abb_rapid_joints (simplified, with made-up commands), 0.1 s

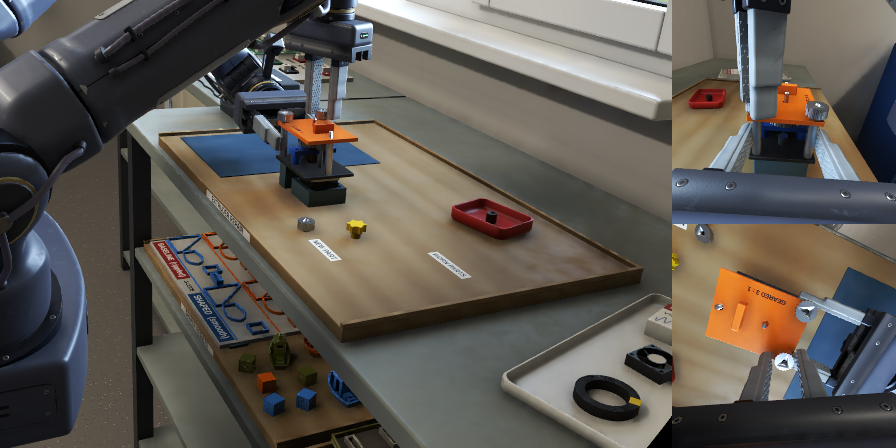R joints -21 68 44 48 -54 92 -152, 538 112 124, 0 -1 -100, -45 90 0, 26. L joints 21 51 3 86 56 80 41, 510 117 80, 0 -99 -13, -100 1 0, 65. Torso joints 410. Camera 37 -844 405, 45 80 -39, 88 -46 8
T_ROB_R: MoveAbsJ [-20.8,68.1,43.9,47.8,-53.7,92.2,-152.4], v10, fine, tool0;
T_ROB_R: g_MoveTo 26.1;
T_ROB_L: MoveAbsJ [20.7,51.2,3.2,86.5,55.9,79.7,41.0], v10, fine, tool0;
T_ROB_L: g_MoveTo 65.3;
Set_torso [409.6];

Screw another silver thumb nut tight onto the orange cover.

T_ROB_R: MoveAbsJ [-20.7,68.2,44.3,47.4,-53.7,92.4,-155.6], v20, fine, tool0;
T_ROB_R: g_MoveTo 0.0;
T_ROB_L: MoveAbsJ [20.7,51.3,3.2,86.4,55.9,79.6,40.9], v20, fine, tool0;
T_ROB_L: g_MoveTo 55.4;
